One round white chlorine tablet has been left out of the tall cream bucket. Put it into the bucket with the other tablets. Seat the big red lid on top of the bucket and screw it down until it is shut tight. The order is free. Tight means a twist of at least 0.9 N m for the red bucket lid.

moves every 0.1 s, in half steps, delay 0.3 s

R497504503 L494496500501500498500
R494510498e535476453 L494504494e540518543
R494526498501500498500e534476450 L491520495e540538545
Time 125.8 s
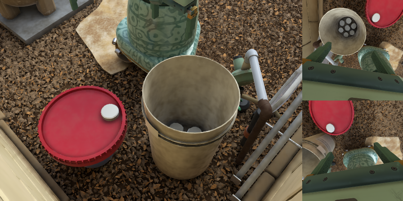C555 R428651458499600500430499571110e370593511 L514634403497600499429499570110e576599412

R494538498e531482445 L492532497501500498500e540554545
R494536498e531486445 L494532498e542558550
R496524499500500500500e534480448 L496520501e544548551
R498506499e539470454
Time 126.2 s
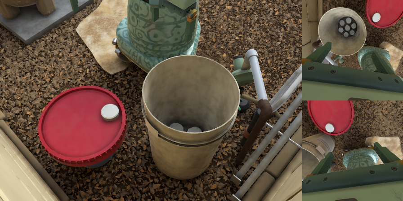C555 R428655458500600500430500571110e370592510 L514637403499600500429499571110e576602411

L496496501498500499500
hold
R494506498500500500500 L494498498
hold
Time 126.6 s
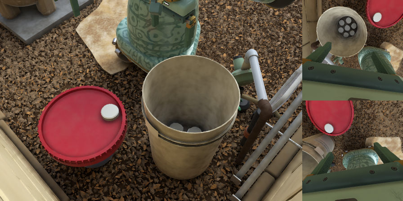C555 R428658457499600500430500571110e369592508 L515641403499600500429500571110e576608411

R489504507 L496504492498498506488
R473504523 L498516482494496519500
R453502539 L499528477490496528500
R438502553 L497536478491500533500
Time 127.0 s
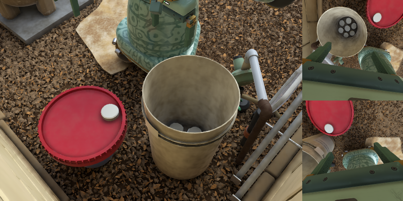C555 R428658458499600500430499571110e369592508 L515641403498600499429499571110e576608412

R428504562 L490544480492502535500
R424504567 L480552483494504536500
R424504567 L472558484497508535500
R424504569 L463566485499512534500
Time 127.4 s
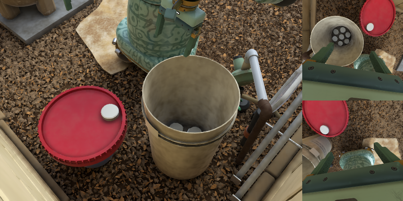C555 R418658468499600500430500571110e363591519 L515648398476597493430487570098e584616423

R423504567 L451572490500516532500
R423502565 L437578492501520530500
R428502562 L426584494500524525500e461600542
R440504552 L418582498502524520500
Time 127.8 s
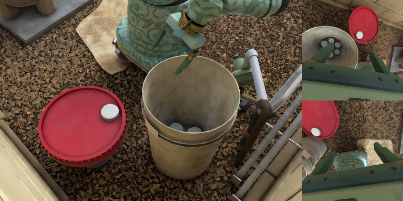C555 R403658483500600499430500571110e357592541 L509660396451587495441471575098e587634436

R454504537 L413582502503526516500
R473502516 L411578506504526508500
L410576510502526501500e451548483
R497502497 L413576513501526496500e445544481
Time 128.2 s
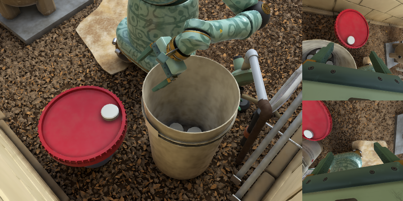C555 R390658496500600499430500571110e357594563 L494677395435576505461461584098e579652438

L416576518501526492500e445538481
L420578524501524485500e443532481
L425582528499522478500e442530485
L433586528496520473500e442528491
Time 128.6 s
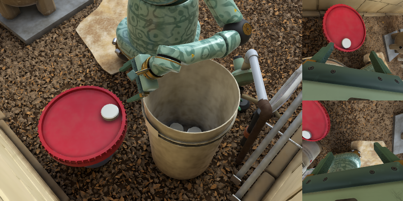C555 R388658497499600500430499571110e358595566 L475692397437575518479460589098e565662430

L443590531493518470500e446526499
L453592533490516467500e450524504
L464588530486512466500e460520512
L476582528484510467500e471518516
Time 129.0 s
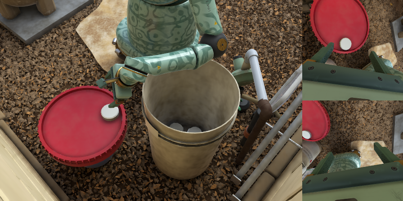C555 R388658497499600500430499571110e358595566 L460709403453584525488466593098e547670424

L485578525481508468500e479516518
L495574521479508470500
L502568520478508471500
L507560517477508473500
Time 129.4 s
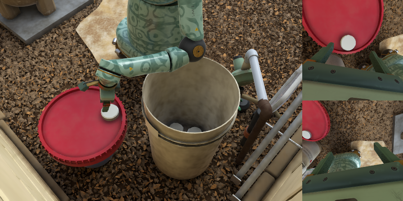C555 R388658497499600500430499571110e358595566 L453727410477595519491479597098e530676425

L508548515480506478500
L502526507
hold
L498504499500500500500
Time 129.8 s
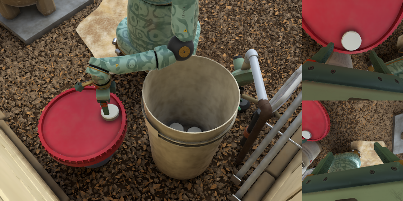C555 R388658497499600500430499571110e358595566 L454740414498600503494497600098e521679430

hold
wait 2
R493504496 L496506501
R491506495 L496508501
hold
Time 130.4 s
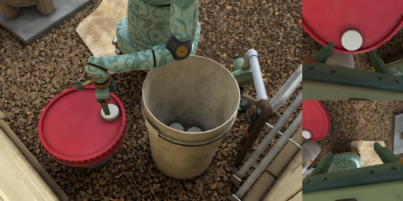C555 R388658497499600500430499571110e358595566 L454742414500600500495500600098e519680431

hold
hold
Le535490484
L496504499e537476460
Le538464439
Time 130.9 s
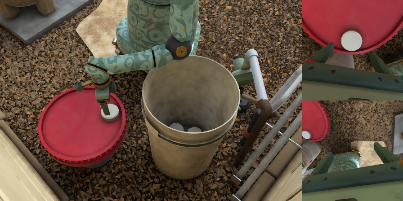C555 R388659497499600500430499571110e357595566 L454742414500600500495500600098e519680431

L496504499500500500500e536456432
L496504499e531454434
Le527452437
Le524450443
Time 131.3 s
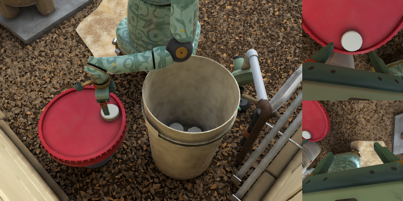C555 R388659497499600500430499571110e357595566 L454742414500600500495500600098e520677425

Le520448446
Le517448449
L496504499e515448450
L496502499500500500500e516456459
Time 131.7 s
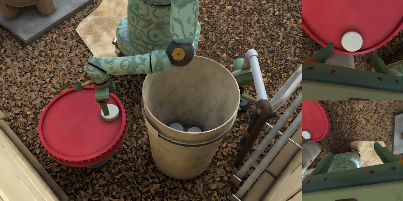C555 R388659497499600500430499571110e357595566 L454743414500600500495500600098e518668413

Le525472475
L498504499
hold
hold
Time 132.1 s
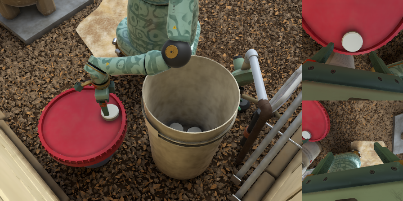C555 R388659497499600500430499571110e357595566 L454743414500600500495500600098e514660405

L496508499
L498528499
L499550497
L499564497
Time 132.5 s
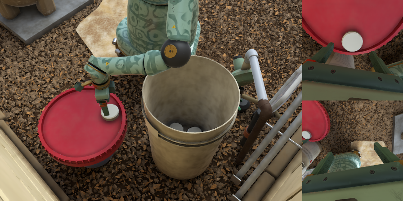C555 R388659497499600500430499571110e357595566 L454743414500600500495500600098e514659404

L497566497
L499558497
L499546497
L498536499
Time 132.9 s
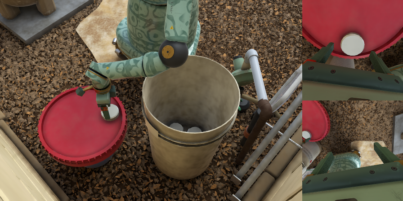C555 R388659497499600500430499571110e357595566 L454751414500600500495500600098e512662408

L497526501
L497516501
L498508499
hold
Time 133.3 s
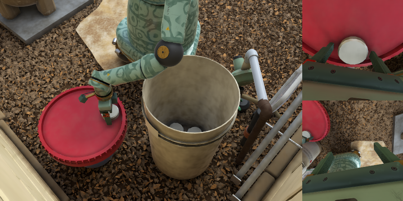C555 R388659497499600500430499571110e357595566 L454761414500600500495500600098e509666412

L498504499500500500472
hold
hold
hold
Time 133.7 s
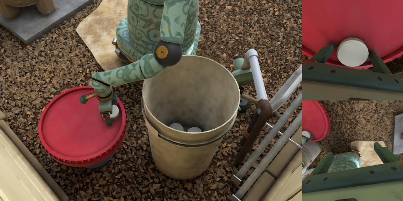C555 R388659497499600500430499571110e357595566 L454762414500600500495500600098e509667413

hold
L496504499501500498494
hold
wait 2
L498504499
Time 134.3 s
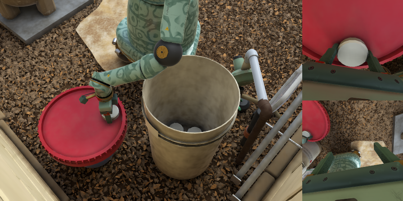C555 R388659497499600500430499571110e357595566 L454762414500600500495500600075e508667413

L498496499
L498472499
L496444499
L497422497500504500500
L498404493500510500500e558444448
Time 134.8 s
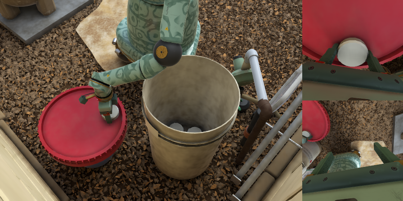C555 R388659497499600500430499571110e357595566 L454762414501600500495500600075e509667412

L503396491498520499500e558436448
L508394484499530497500e559434450
L511396479499532497500
L515398475497532497500
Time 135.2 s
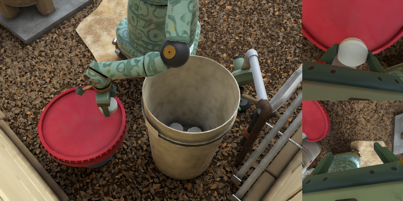C555 R388659497499600500430499571110e357595566 L454745413500600500498500600075e514660405

L518396472497532497500
L522400472499532496500
L529402470499532497500
L543410468497532497500
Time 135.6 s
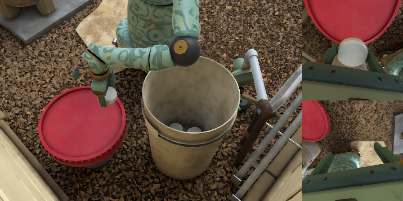C555 R388659497499600500430499571110e357595566 L457722409500600497520503598075e520648397

L560420467497532495500
L574434468499532496500
L587450466499532496500
L595468469497532495500
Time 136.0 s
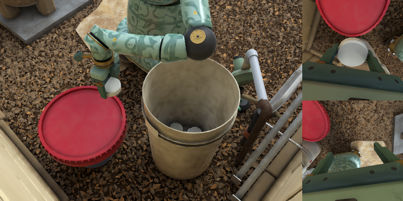C555 R388659497499600500430499571110e357595566 L465700402500600494543505590075e528635392

L600484473497532495500
L604496474497532495500
L604502474497532495500
L603504476499530496500
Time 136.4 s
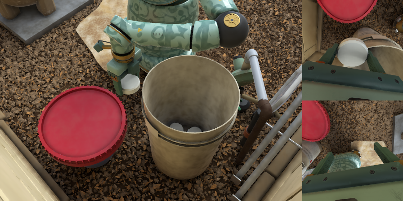C555 R388659497499600500430499571110e357595566 L484689395501600492563506577075e548625394

R495502496 L603506476500530494500
L604514478498532493500e583424585
L599526481498532493500
L592536483497530495500
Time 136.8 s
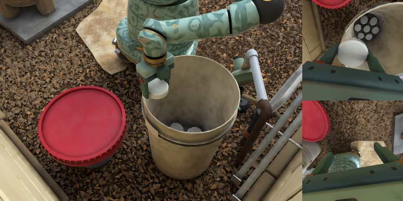C555 R388659497499600500430499571110e357595566 L507689389501599490580506560075e568613405

L576538488499526496500
L551532494499518496500
L522518499
L501506503501502498500
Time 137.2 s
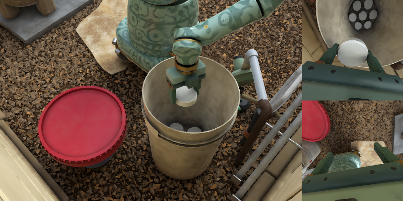C555 R388659497499600500430499571110e357595566 L529694384501599487592504540075e579602416

hold
hold
hold
hold
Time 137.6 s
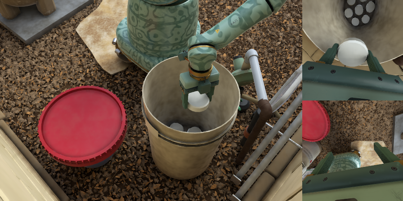C555 R387659497499600500430499571110e357595566 L537698383502599486595503532075e581600419

L488502504
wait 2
L492500504
hold
L492502504
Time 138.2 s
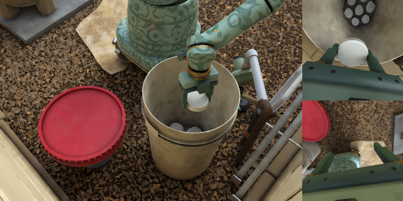C555 R387659497499600500430499571110e357595566 L536698383502599486595503532075e581600419

L494522506
L493552508
L494580511
L494596513500502500500
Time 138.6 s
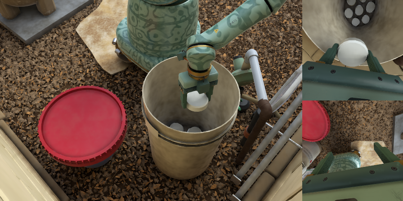C555 R387659497499600500430499571110e357595566 L536698383502599486595503532075e581600419

L493606515498502499500
L493608515
L495608515
L496608518498500499500
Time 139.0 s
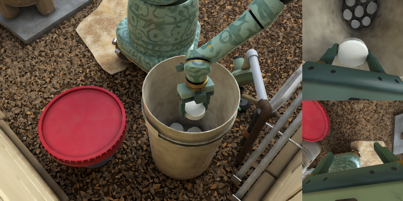C555 R387659497499600500430499571110e357595566 L536716385502599486595503532075e577607413

L495608520
L494608519e453576484
L494606517e447578488
L494604517498500499500e453584503
